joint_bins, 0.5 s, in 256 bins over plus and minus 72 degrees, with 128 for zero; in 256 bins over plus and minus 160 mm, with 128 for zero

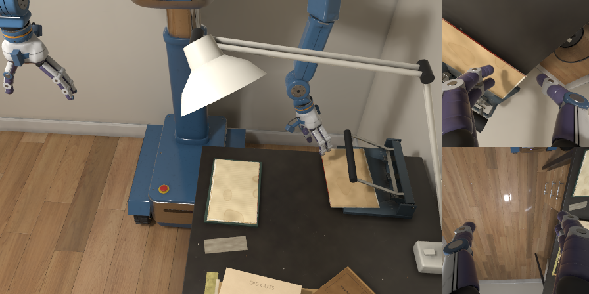R joints 136 0 59 0 -75 -90, 663 -226 448, 1 0 -100, 0 100 0, 126, tips 0 -75 146, 12 74 147, -12 74 147. L joints 113 44 107 49 33 -61, 428 491 64, 13 37 -92, -82 -48 -31, 68, tips 0 43 146, 12 -41 146, -12 -42 146. Torso joints 828. Camera 1455 260 1143, -68 -5 -73, -7 100 0

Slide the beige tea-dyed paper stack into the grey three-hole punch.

127 128 127 128 128 128 255 128 128 128 128 128 128 128 128 128 112 93 106 172 136 90 140 128 128 128 128 128 128 128 128 128 128
